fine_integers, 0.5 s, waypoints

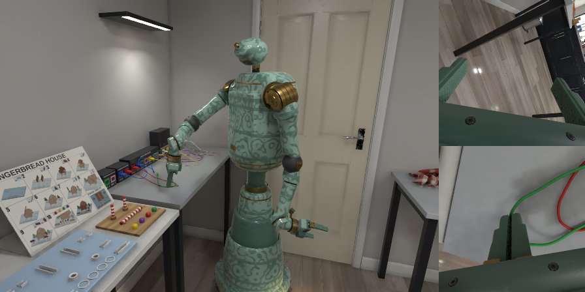R 478 -29 908, 20 -3 -98, -13 -99 0, 3. L -166 321 691, -90 31 -32, -2 69 72, 110. Base. Camera 727 1213 1437, -37 -89 -26, -92 38 1
47844,-2887,90766,31031,-2034,3198,261,-16571,32052,69096,5189,-19088,-8000,11000,0,0,0

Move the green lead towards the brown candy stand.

48219,-1030,88986,31066,-2042,3228,0,-16583,32028,69105,5194,-19085,-8004,11000,-1,-8,1
